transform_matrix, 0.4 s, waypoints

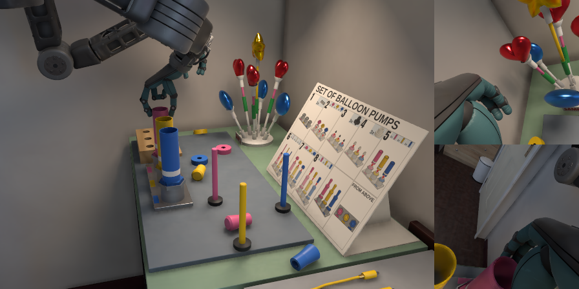R 330 118 961, 0 0 -100, -90 44 -1, 44, tips 15 17 124, 24 76 125, 6 76 125, -10 40 66. L 477 351 1014, 0 -1 -100, -81 -58 1, 56, tips 15 -11 125, 23 -82 126, 6 -83 125, -10 -40 66. Base. Camera 209 -912 1285, 25 89 -38, 96 -27 -1
right matrix: -0.445 -0.896 0.004 0.330 -0.896 0.445 -0.003 0.118 0.001 -0.005 -1.000 0.961; gripper: 0.044; thumb: 0.015 0.017 0.124; index: 0.024 0.076 0.125; middle: 0.006 0.076 0.125; ring: -0.010 0.040 0.066
left matrix: 0.580 -0.815 -0.002 0.477 -0.815 -0.580 -0.007 0.351 0.004 0.005 -1.000 1.014; gripper: 0.056; thumb: 0.015 -0.011 0.125; index: 0.023 -0.082 0.126; middle: 0.006 -0.083 0.125; ring: -0.010 -0.040 0.066
base: 0.000 0.000 0.000

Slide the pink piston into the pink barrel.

right matrix: -0.445 -0.895 0.004 0.330 -0.895 0.445 -0.003 0.118 0.001 -0.005 -1.000 0.961; gripper: 0.026; thumb: 0.015 0.023 0.124; index: 0.023 0.072 0.125; middle: 0.007 0.071 0.125; ring: -0.010 0.041 0.066
left gripper: 0.057; index: 0.023 -0.082 0.125; ring: -0.010 -0.040 0.065
